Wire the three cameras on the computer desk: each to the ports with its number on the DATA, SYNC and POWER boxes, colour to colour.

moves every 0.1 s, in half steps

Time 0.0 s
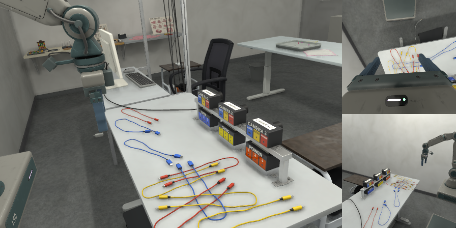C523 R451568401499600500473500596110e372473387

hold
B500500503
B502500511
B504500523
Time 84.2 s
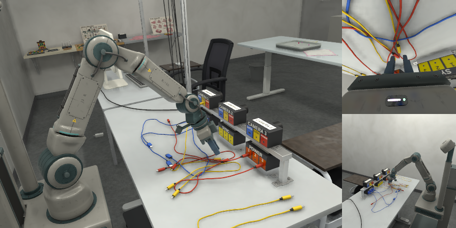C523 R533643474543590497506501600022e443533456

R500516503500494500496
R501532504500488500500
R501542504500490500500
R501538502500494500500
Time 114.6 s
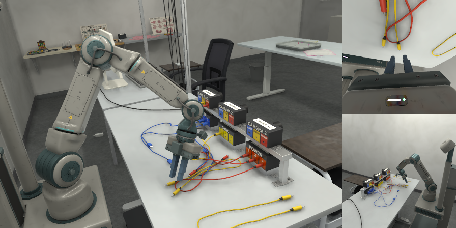C523 R491640430468589467573501432022e440535465

R498532491499500498500
R499514498
R500506500
hold
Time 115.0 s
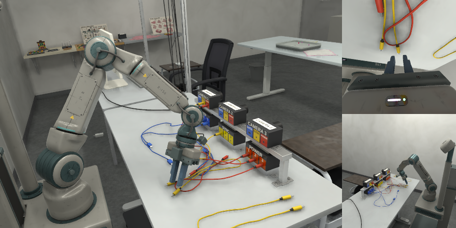C523 R491643429469589466573500432022e442537466

hold
R501500502
hold
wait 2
R497516500500496500500
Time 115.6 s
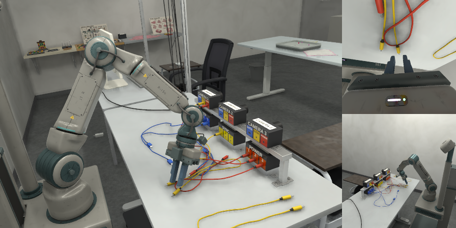C523 R491643429469589466573500432022e442537466

R496532501500492500500
R496542501
R498538501500496500500
R498526501
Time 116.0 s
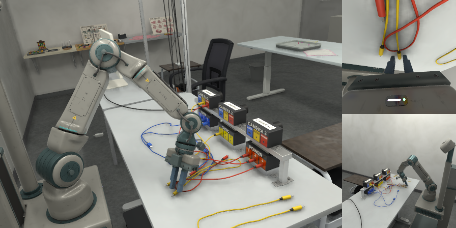C523 R490650430470589465576500435022e445540469

R500512500
hold
hold
R500500500500500500478
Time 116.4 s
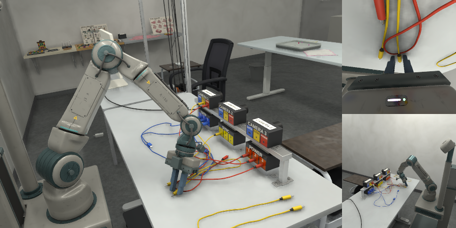C523 R490652430470589465576500435022e445541469

hold
hold
hold
hold
hold
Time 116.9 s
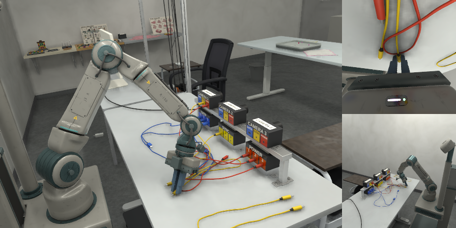C523 R490652430470589465576500435010e445541469

R501474502
R504446507500498500500
R515416527500486500500
R524404547501468502500
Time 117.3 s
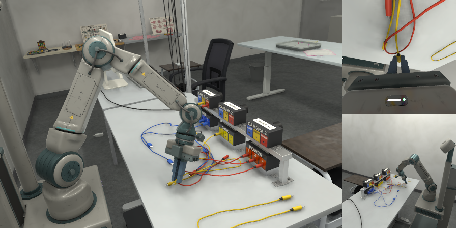C523 R493640433473589463580500440010e440536467

R535410560498446501500
R538426560498428501500
R540442563498420501500
R540450563498418501500
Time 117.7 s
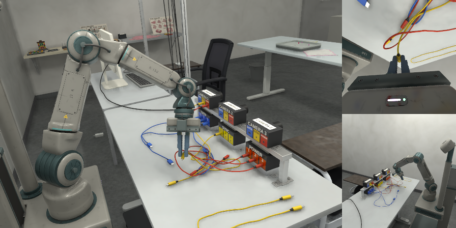C523 R499626444490589455598501479010e429530463

R544456565499418498500
R546460566500418500500
R547464568500418500500
R549468571499418498500
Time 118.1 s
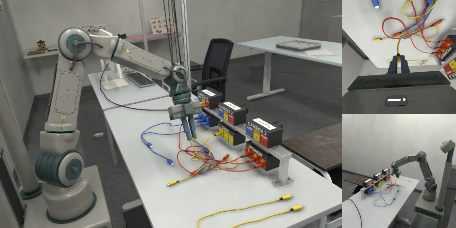C523 R510617459519588457590501544009e424527459

R549472574500418497500
R550478575502418499500
R550490578500418500500
R550502581499418498500
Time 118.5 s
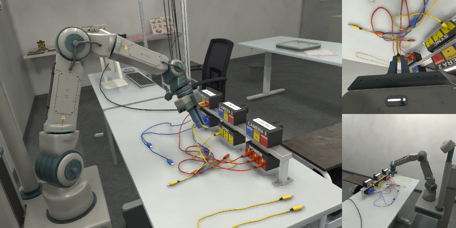C523 R519614473538588473557501582009e423526456

R547516578500418497500
R545530572502418499500
R541548567502418499500
R539564564502420499500
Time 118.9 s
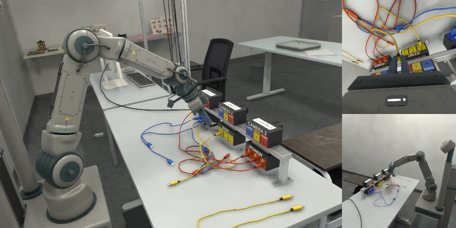C523 R530621490548588502495501600010e430528455

R542582562502430499500
R545594559502446499500
R536592540500470500500
R521578519
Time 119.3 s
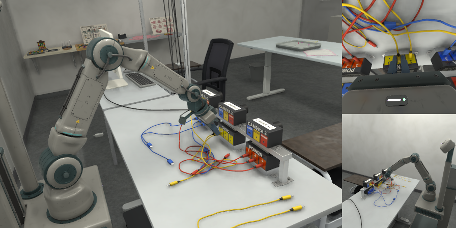C523 R537639500545588517463501593010e446535457

R510552505
R504530502501500502500
R504512499
hold
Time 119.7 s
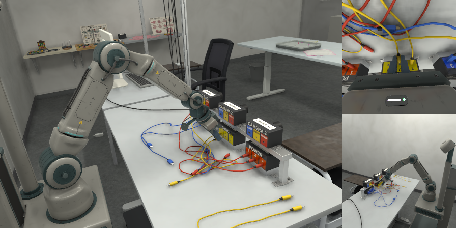C523 R539644501544588518463500593010e450538458

R503502500
hold
hold
hold
R504500502
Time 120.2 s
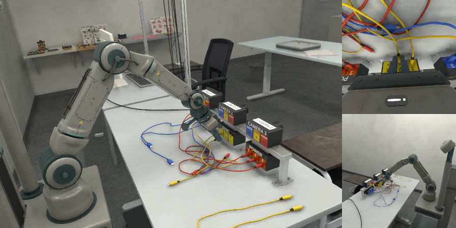C523 R539644501544588517463500593010e451539458

R508498504500502500500
R510500505
R508500504
R510500502
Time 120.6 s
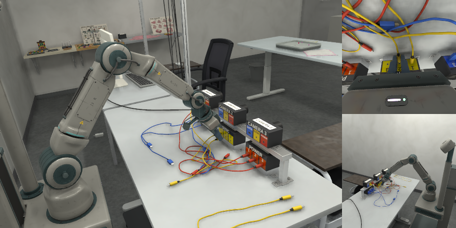C523 R540644502544588517464500593010e452540459

R511498504
R512500505
R516498507
R518498509
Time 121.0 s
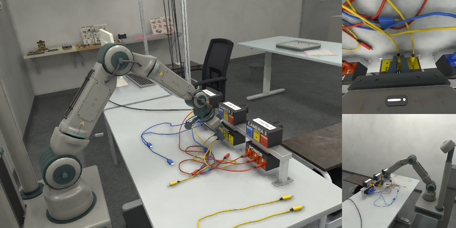C523 R542644502544588517464500593010e453541460

R519498507
R522498510
R526498512
hold
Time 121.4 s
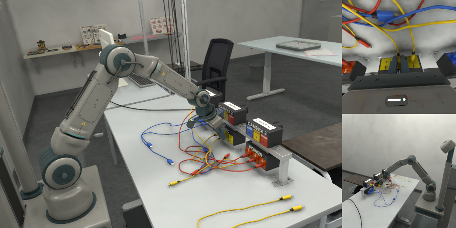C523 R544644503543589516464500593010e455542460

hold
R514498507
R508498504
R504500502
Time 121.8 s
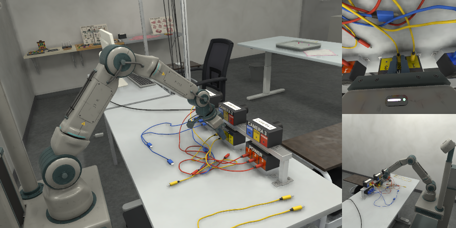C523 R544644503543589516464500593010e454542460

R500500500
R497498500
hold
hold
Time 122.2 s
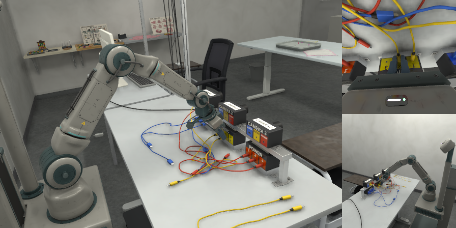C523 R544644503544588517464500593010e454541460

R500498500500500500512
hold
hold
hold
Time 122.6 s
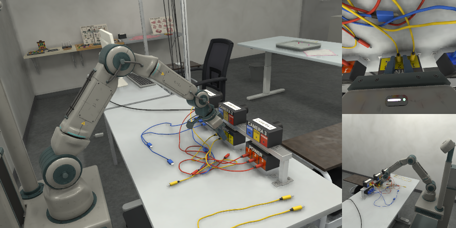C523 R544644503544588517464500593022e454541460

R499496498
R495478497
R491456492500498500500
R489436481498488501500
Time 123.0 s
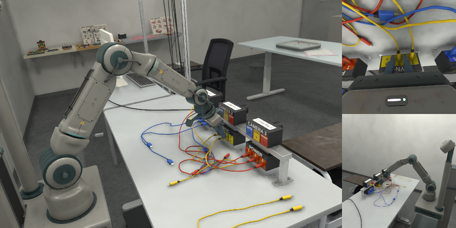C523 R543640502544588517464500593022e452539458

R492434465498476504500
R498454442496460508500
R505484425495448510500
R507518418494446508500
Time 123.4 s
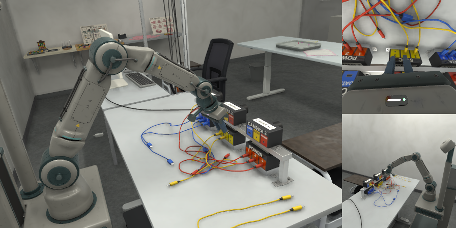C523 R542631492535590525441500581022e453535442

R506542424494452508500
R505554444497470505500
R505554462
R501540483
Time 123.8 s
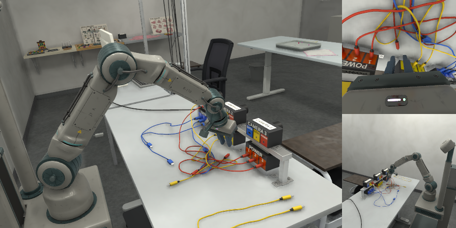C523 R543639480525592530425499566022e460539431

R499524496
R500512500
hold
hold
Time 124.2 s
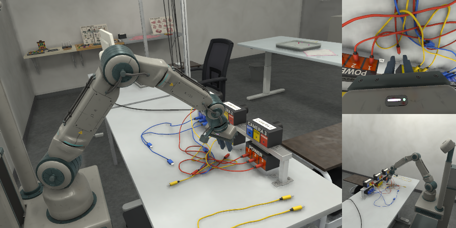C523 R543643479525592530425499566022e462540431

hold
hold
R501516502500498500500
R501534502500496500500
R501546502
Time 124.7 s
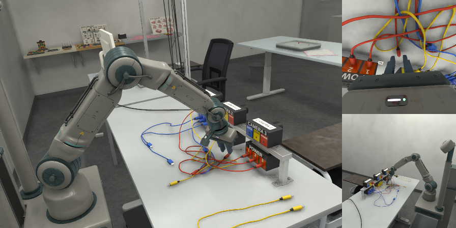C523 R543648479525592530424499564022e464541431

R500540500499498498500
R500526500
R499512498
hold
